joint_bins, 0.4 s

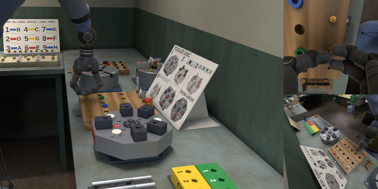R joints -17 131 14 139 -54 21 0, 481 -393 875, -3 2 -100, -92 39 4, 0, tips 0 -11 158, 15 10 160, -15 8 159. Torso joints 496. Camera -166 -1609 1356, 59 74 -33, 79 -61 3

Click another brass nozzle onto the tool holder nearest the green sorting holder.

162 122 110 115 109 152 98 0 128 128 128 128 128 128 128 128 128 128
